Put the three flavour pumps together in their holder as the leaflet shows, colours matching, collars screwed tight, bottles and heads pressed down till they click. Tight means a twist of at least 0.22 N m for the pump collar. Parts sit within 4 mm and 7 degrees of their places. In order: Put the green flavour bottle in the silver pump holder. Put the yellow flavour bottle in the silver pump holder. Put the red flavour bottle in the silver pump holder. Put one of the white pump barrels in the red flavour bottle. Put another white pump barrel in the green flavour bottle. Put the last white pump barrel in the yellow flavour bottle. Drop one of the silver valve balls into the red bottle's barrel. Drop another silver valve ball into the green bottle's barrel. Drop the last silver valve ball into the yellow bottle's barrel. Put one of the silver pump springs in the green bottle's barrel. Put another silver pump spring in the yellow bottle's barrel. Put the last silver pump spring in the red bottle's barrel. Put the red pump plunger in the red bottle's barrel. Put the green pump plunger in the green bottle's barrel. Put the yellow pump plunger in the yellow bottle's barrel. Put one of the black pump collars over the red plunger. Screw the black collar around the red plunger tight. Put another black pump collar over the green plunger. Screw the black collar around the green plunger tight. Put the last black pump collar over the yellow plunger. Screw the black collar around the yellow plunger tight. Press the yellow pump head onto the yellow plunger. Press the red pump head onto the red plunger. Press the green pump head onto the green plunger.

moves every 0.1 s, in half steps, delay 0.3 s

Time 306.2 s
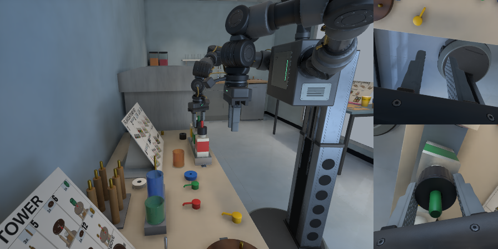C517 R515582512500600500411500455047e541491563 L536550398500600500496500600028e584470363

R502502500500616500500e500502500
R502502500502616500500e500498500
R502502500502616500500e500500500
R502502500500616500500e500500500
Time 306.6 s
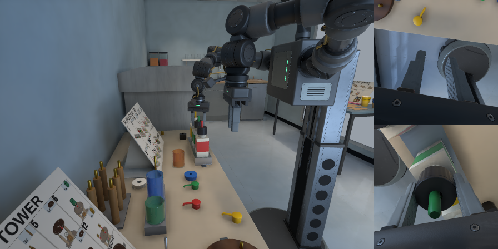C517 R515583512500600500406500535047e541491563 L536550398500600500496500600028e584470363

R502502500500608500500
R502502500500570500500
hold
hold
